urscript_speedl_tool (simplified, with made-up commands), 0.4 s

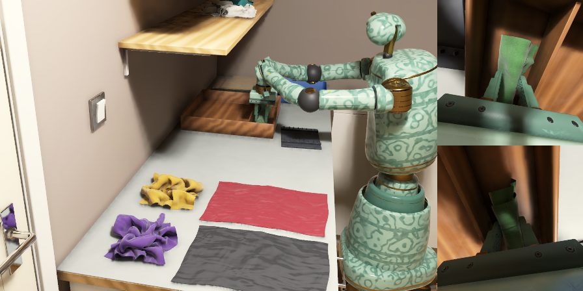R 231 705 2074, 0 100 0, 98 0 -19, 34. L 207 699 1951, -1 100 -1, -98 -1 18, 32. Base. Camera 740, 1 39 92, 100 -3 0

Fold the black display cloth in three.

right: speedl(in_tool([0.000, 0.000, 0.001, 0.00, 0.00, 0.00]), a=5)
right: rq_move(176)
left: speedl(in_tool([0.000, -0.001, 0.000, 0.00, 0.00, 0.00]), a=5)
left: rq_move(174)
set_base([0.000, 0.000, 0.000])
